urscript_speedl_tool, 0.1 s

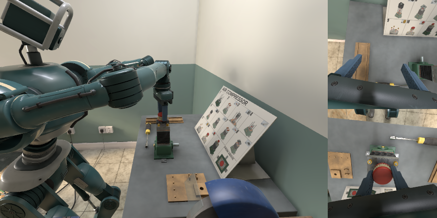R -9 307 668, 0 100 0, -35 0 94, 43. L 11 284 909, 50 87 -6, -13 0 -99, 98. Base. Camera 497, 0 38 93, 100 1 0

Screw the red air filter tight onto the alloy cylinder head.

speedl(in_tool([-0.002, 0.001, 0.003, -0.02, -0.01, 1.17]), a=5) # right
rq_move(163) # right
speedl(in_tool([0.000, 0.000, 0.000, 0.00, 0.00, 0.00]), a=5) # left
rq_move(27) # left
set_base([0.000, 0.000, 0.00])
